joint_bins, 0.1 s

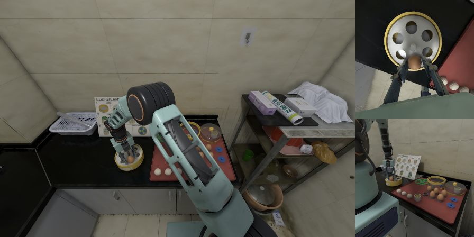R joints -37 53 12 83 -14 45 15, 438 407 82, 0 0 -100, 63 -78 0, 46. Torso joints 384. Base. Camera 4 133 763, 75 -2 -66, -2 -100 0

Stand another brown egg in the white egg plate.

128 128 128 128 128 128 128 86 128 128 128 128
